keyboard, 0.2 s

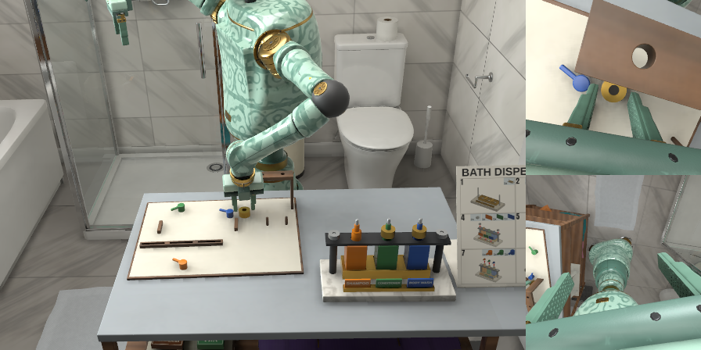R -465 593 1815, 0 100 0, -36 0 93, 110. L -88 986 1420, -3 96 27, 99 0 10, 40. Base. Camera 1032, -2 53 85, 100 3 0

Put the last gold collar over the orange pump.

L> f10 w4
